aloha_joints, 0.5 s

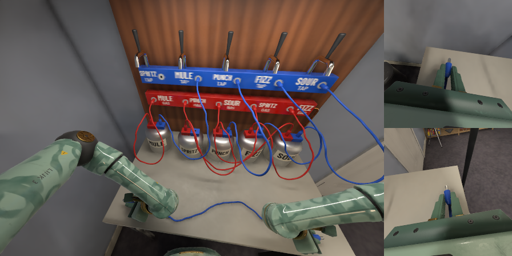R joints 65 56 -126 125 97 -140 59, 188 -419 41, -14 -78 -61, -99 11 9, 15. L joints 79 13 -134 110 114 -137 61, 306 244 42, 19 78 -59, 97 -24 -1, 14. Torso joints 375. Base. Camera 135 -1 616, 72 -1 -69, -2 -100 0
[1.375, 0.232, -2.344, 1.917, 1.983, -2.387, 1.071, 0.13, 1.141, 0.980, -2.204, 2.179, 1.692, -2.435, 1.023, 0.13, 0.375, 0.000, 0.000, 0.000]

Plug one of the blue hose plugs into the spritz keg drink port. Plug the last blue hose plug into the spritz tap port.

[1.580, 0.191, -2.352, 2.096, 2.049, -2.530, 0.940, 0.00, 1.430, 0.623, -2.217, 2.320, 2.293, -2.377, 1.389, 0.00, 0.375, 0.000, 0.000, 0.000]
